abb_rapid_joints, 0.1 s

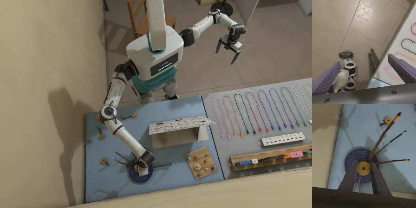R joints 108 44 -122 63 -85 92 -51, 535 -470 200, -13 -31 -94, -92 39 0, 33. L joints 117 108 -90 128 -80 115 -58, 240 460 266, 0 0 -100, 99 17 0, 128. Torso joints 364. Base. Camera 728 -380 1395, -37 18 -91, 54 84 -5
T_ROB_R: MoveAbsJ [108.1,43.7,-121.8,63.4,-85.2,91.8,-51.4], vmax, fine, tool0;
T_ROB_R: g_MoveTo 32.7;
T_ROB_L: MoveAbsJ [117.1,107.9,-90.1,127.5,-80.2,115.3,-58.3], vmax, fine, tool0;
T_ROB_L: g_MoveTo 128.0;
Set_torso [363.9];
Set_base [0.0,0.0,0.0];

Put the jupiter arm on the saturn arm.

T_ROB_R: MoveAbsJ [104.8,43.6,-121.9,63.3,-86.0,88.7,-50.4], vmax, fine, tool0;
T_ROB_R: g_MoveTo 0.0;
Set_base [0.0,-0.1,0.0];
